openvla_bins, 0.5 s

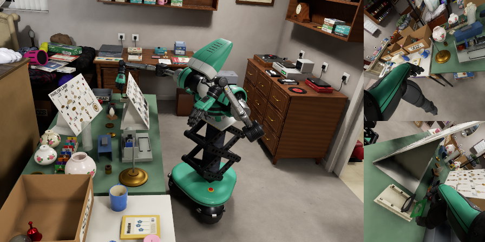R -481 -237 2278, -16 88 45, 11 47 -88, 32, tips 15 14 124, 15 78 126, 7 44 65, -9 41 57, -21 40 52. L 83 -3 1434, -9 88 46, 78 -23 59, 96, tips 15 12 123, 21 -106 124, 4 -106 125, -13 -107 122, -28 -104 102. Base. Camera 1701, 8 -88 -46

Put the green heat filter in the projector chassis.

130 123 69 126 143 138 44 127 128 128 128 128 128 128 129 126 127 129 128 128 129 127 128 128 128 128 128 128 255 128 128 128 128 128 128 128 128 128 128 128 128 128 128 128 128 128 128
